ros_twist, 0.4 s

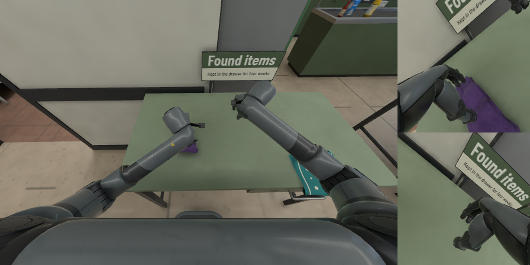R 601 -196 965, -1 0 -100, 100 3 -1, 47, tips 17 15 124, 26 78 125, 6 78 125, -15 78 121. L 522 65 926, 1 0 -100, -100 -6 -1, 74, tips 17 -2 124, 28 -92 124, 6 -92 124, -17 -92 121. Base. Head 0 54. Camera 123 0 1454, 58 0 -81, 0 -100 0

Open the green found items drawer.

right_twist: {linear: {x: 0.000, y: 0.000, z: 0.000}, angular: {x: 0.00, y: 0.00, z: 0.00}}
right_gripper: {position: 0.047}
right_thumb: {thumb_x: 0.000, thumb_y: 0.000, thumb_z: 0.000}
right_index: {index_x: 0.000, index_y: 0.000, index_z: 0.000}
right_middle: {middle_x: 0.000, middle_y: 0.000, middle_z: 0.000}
right_ring: {ring_x: 0.000, ring_y: 0.000, ring_z: 0.000}
left_twist: {linear: {x: -0.001, y: 0.009, z: -0.082}, angular: {x: 0.00, y: 0.00, z: 0.20}}
left_gripper: {position: 0.074}
left_thumb: {thumb_x: 0.000, thumb_y: 0.000, thumb_z: 0.000}
left_index: {index_x: 0.000, index_y: 0.000, index_z: 0.000}
left_middle: {middle_x: 0.000, middle_y: 0.000, middle_z: 0.000}
left_ring: {ring_x: 0.000, ring_y: 0.000, ring_z: 0.000}
cmd_vel: {linear: {x: 0.000, y: 0.000}, angular: {z: 0.000}}
head: {pan: 0.00, tilt: 0.00}
